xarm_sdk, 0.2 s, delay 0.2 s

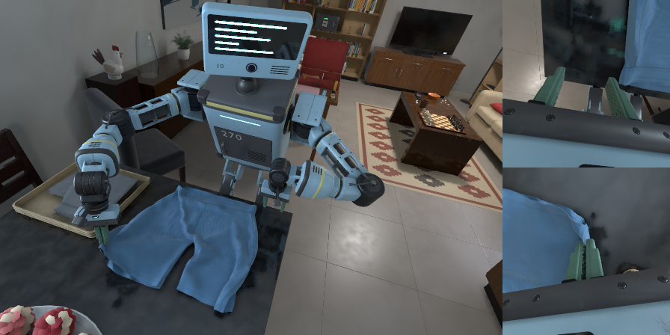R 670 -258 872, 22 13 -97, 51 -86 0, 2. L 275 211 856, -14 0 -99, 2 -100 0, 60. Base. Camera 1036 297 1610, -77 -20 -60, -32 94 10
right.set_servo_cartesian([669.9, -257.5, 871.6, -180.0, -14.9, 30.9])
right.set_gripper_position(19)
left.set_servo_cartesian([275.4, 210.5, 856.4, -179.8, 8.2, 0.9])
left.set_gripper_position(465)
base.move(0.0, 0.0, 0.0)

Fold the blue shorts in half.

right.set_servo_cartesian([670.4, -258.7, 865.6, -183.1, -14.8, 30.4])
right.set_gripper_position(0)
left.set_servo_cartesian([275.3, 210.2, 856.2, -179.8, 8.2, 0.9])
base.move(0.0, 0.1, 0.0)
